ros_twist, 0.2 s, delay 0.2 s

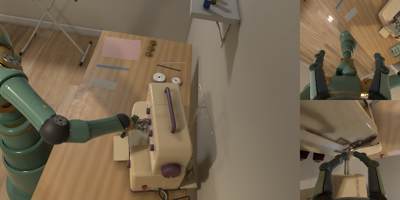R 410 -430 156, 61 12 -78, -22 98 -2, 9, tips 0 -10 96, 0 10 97. L 358 -14 566, 0 0 -100, 0 -100 0, 83, tips 0 50 96, 0 -49 97. Camera 5 -888 1069, 45 46 -77, 79 -61 10

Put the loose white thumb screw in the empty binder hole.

right_twist: {linear: {x: 0.037, y: -0.025, z: -0.036}, angular: {x: 0.00, y: 0.00, z: 0.00}}
right_gripper: {position: 0.000}
right_thumb: {thumb_x: 0.000, thumb_y: 0.000, thumb_z: 0.000}
right_index: {index_x: 0.000, index_y: 0.000, index_z: 0.000}
left_twist: {linear: {x: 0.000, y: 0.000, z: 0.000}, angular: {x: 0.00, y: 0.00, z: 0.00}}
left_gripper: {position: 0.083}
left_thumb: {thumb_x: 0.000, thumb_y: 0.000, thumb_z: 0.000}
left_index: {index_x: 0.000, index_y: 0.000, index_z: 0.000}
